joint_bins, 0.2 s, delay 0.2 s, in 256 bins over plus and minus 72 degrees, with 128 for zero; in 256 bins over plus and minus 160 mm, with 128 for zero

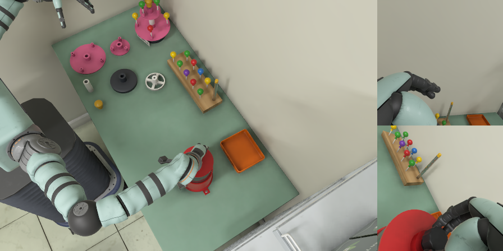R joints 42 113 -46 89 144 -56 -14, 444 -546 237, 0 -1 -100, 97 26 -1, 28, tips 12 20 104, 18 61 106, 3 61 105. L joints 93 44 -23 113 -134 97 -105, 405 -28 523, -6 -85 -53, -100 8 -2, 81, tips 13 10 103, 18 -89 104, 3 -89 105. Torso joints 267. Camera 202 -787 1335, 25 30 -92, 75 -66 0

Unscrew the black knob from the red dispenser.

123 123 140 136 99 102 200 112 128 127 128 128 130 128 128 129 128 128 128 128 128 128 128 128 255 128 128 128 128 128 128 128 128 128 128
